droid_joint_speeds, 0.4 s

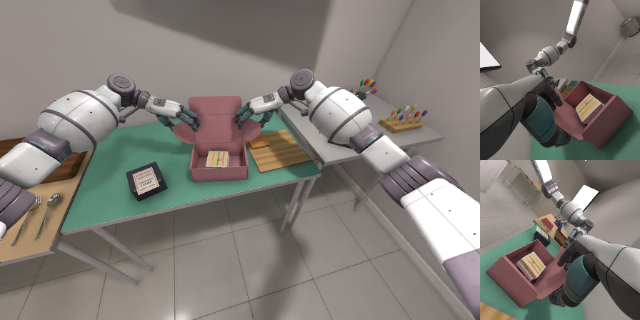R joints 79 37 -44 77 108 -71 -79, 821 -135 192, 23 37 -90, -14 93 35, 60, tips 21 17 153, 30 97 155, 6 98 154. L joints 90 35 -60 65 122 -75 -92, 840 123 188, 15 -41 -90, 29 89 -35, 59, tips 21 -18 153, 30 -97 154, 6 -97 154. Torso joints 473. Base. Head -8 46. Camera 201 -11 635, 69 -10 -72, -14 -99 0

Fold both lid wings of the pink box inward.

[-0.31, 0.22, 0.07, 0.55, -0.26, 0.86, 0.82, 0.51, 0.000, 0.000, 0.000, 0.000, 0.000, 0.000, 0.000, 0.000, 0.000, -0.27, 0.31, 0.05, 0.63, -0.02, 0.93, 0.69, 0.51, 0.000, 0.000, 0.000, 0.000, 0.000, 0.000, -0.001, -0.003, 0.001, -0.002, 0.000, 0.000, 0.000, 0.00, 0.00]
